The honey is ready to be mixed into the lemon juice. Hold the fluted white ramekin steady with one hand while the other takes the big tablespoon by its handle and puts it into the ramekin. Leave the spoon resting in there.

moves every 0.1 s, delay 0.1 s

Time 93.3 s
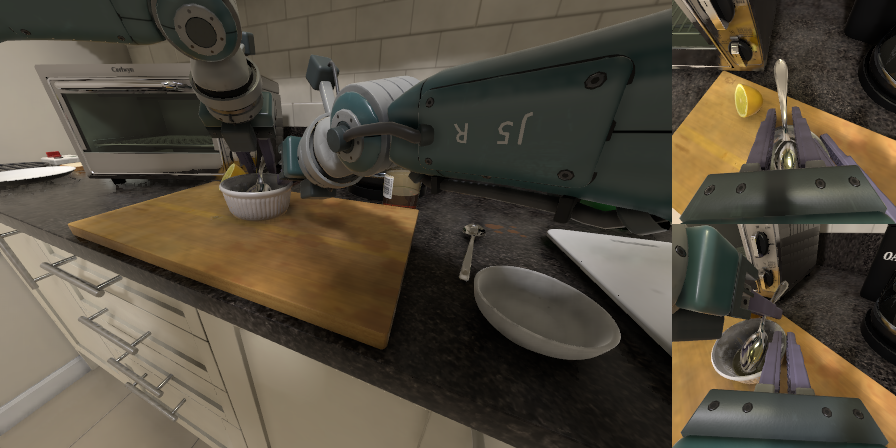C526 R481524342453537580588517543007e535494245 L469522351492571570599500511024e425480284 E523526

hold
hold
hold
hold
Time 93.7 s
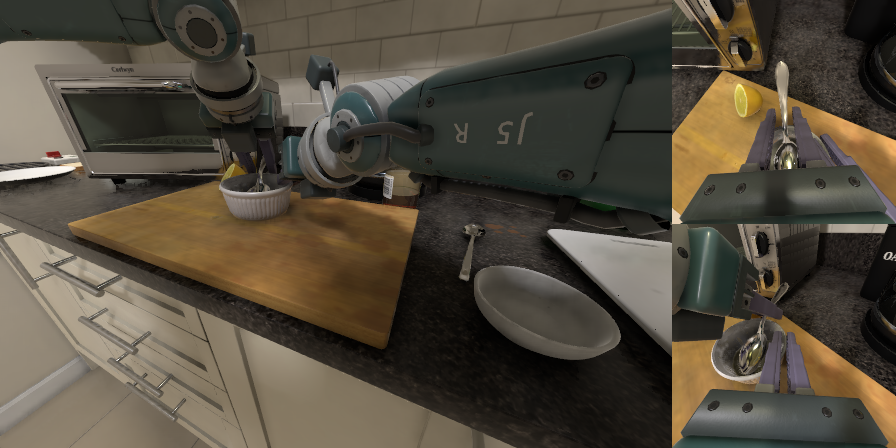C526 R481524342453537580588517543007e535494245 L469522351492571570599501511024e425480284 E523526

hold
R500501499500500500519
R500499499 L499499498501500499500
R502493496 L500493494
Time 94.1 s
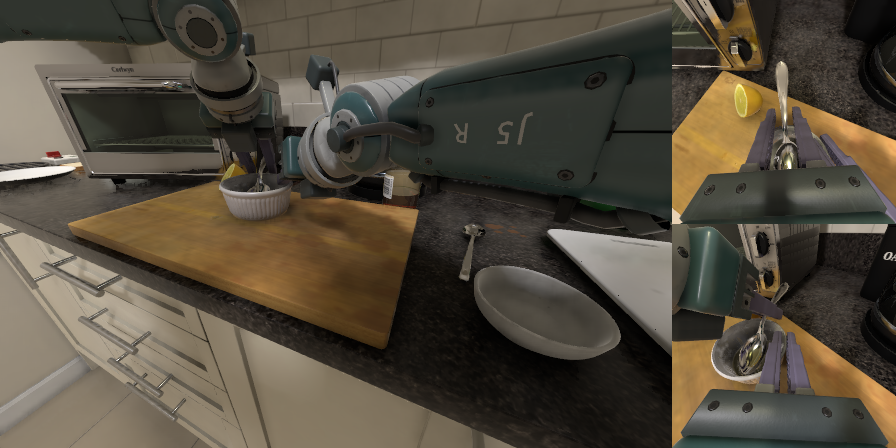C526 R481524342453537580588517543007e535494245 L469522351492571570599501511024e425480284 E523526

R506485493 L500484488
R513477492498500499500 L502472487e497486500
R518475493496500498500 L502467488
R513482495496500498500 L501476493
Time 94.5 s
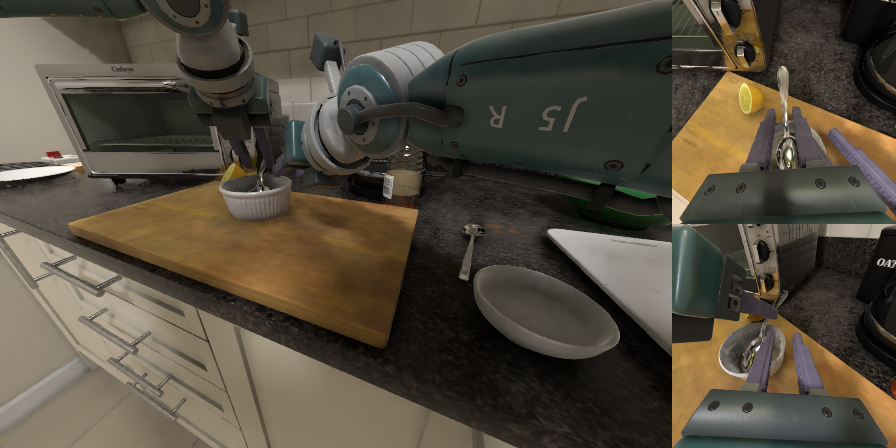C526 R484519340454538580589517543026e541495245 L469517348493570571599499511024e423478284 E523526

Le503504501
R500499499499500500514e503495501 L499499500500500500516
R510496501496500498500 L500491500e503505501
R524489501491500494500 L500476500
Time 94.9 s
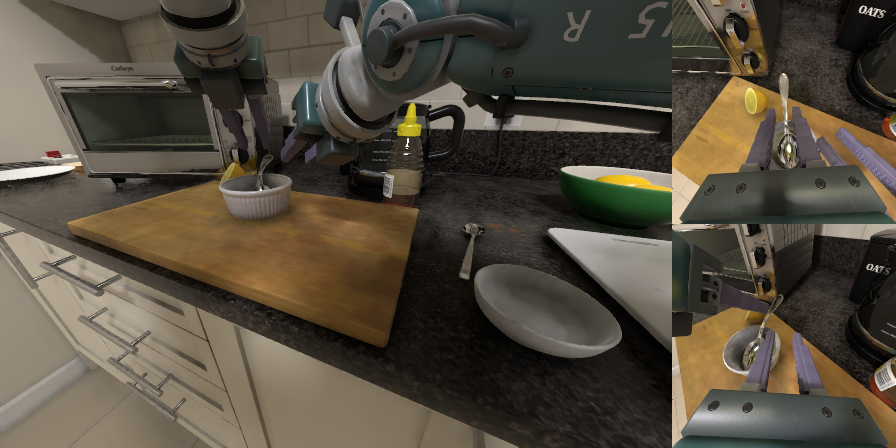C526 R487514338454542578589517542026e545492245 L470510346493570571599500511024e423477284 E523526

R531486501488500492500 L501472500
R529486500488500493500 L500476501
R522489500491500495500 L499486500
R515492499494500496500
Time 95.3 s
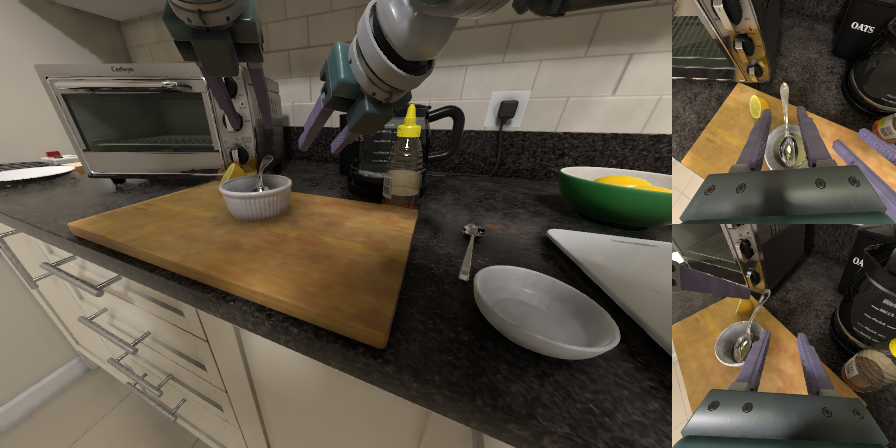C526 R497510338459556572590516540040e549483247 L470502346493570571599499511040e424475284 E523526

R508496499496500498500
hold
R501500501
hold
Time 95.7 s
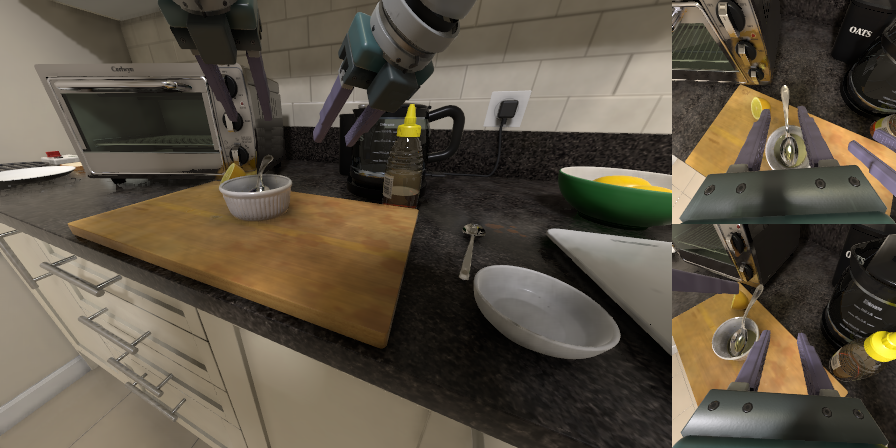C526 R501507338460562568591515539040e548479247 L470500346493570571599499511040e424474285 E523526

hold
hold
hold
hold
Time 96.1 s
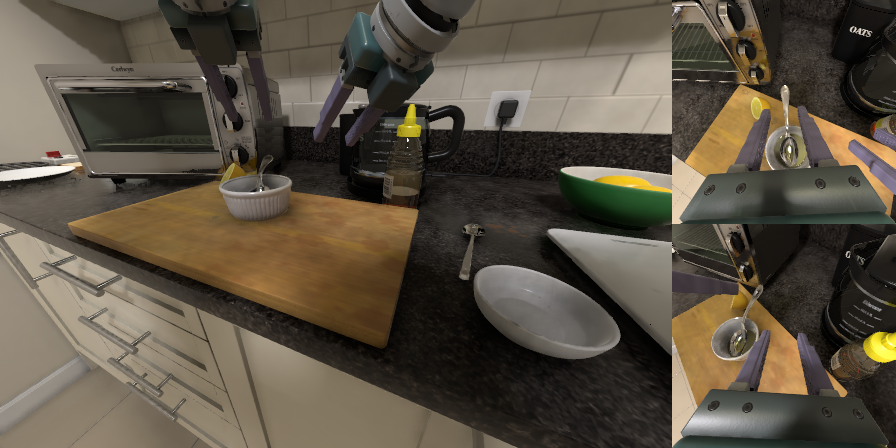C526 R501507338460561568591515539040e548479248 L470500346493570571599499511040e424474285 E523526

hold
hold
hold
hold
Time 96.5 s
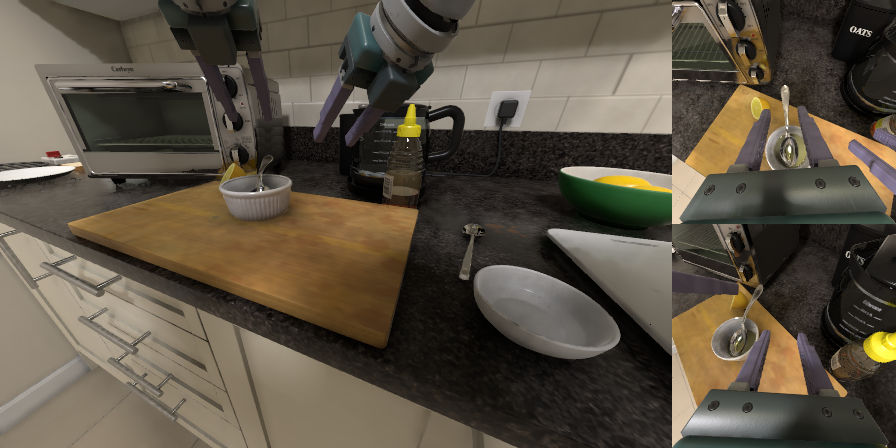C526 R501507338460561568591515539040e548479248 L470500346493570571599499511040e424474285 E523526

hold
hold
hold
hold
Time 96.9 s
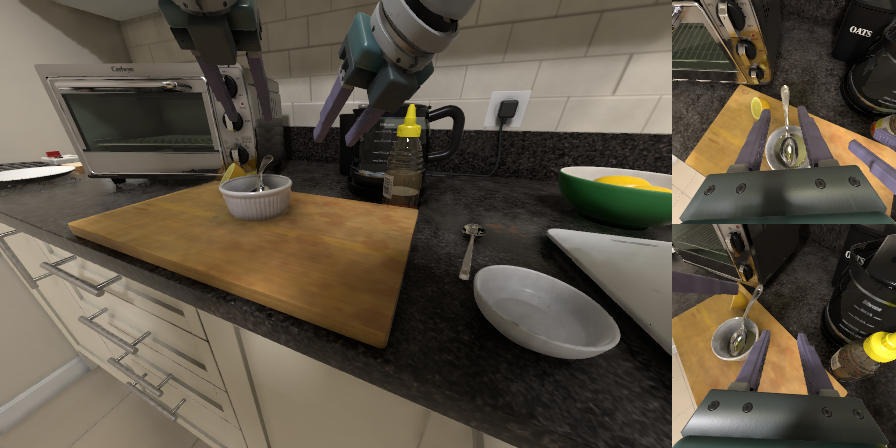C526 R501507338460561568591515539040e548479248 L470500346493570571599499511040e424474285 E523526

hold
hold
hold
hold
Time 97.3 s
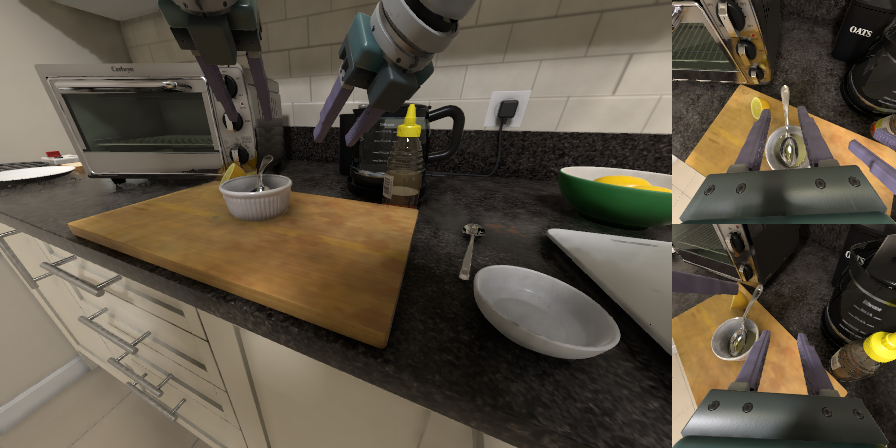C526 R501507338460561568591515539040e548479248 L470500346493570571599499511040e424474285 E523526

done
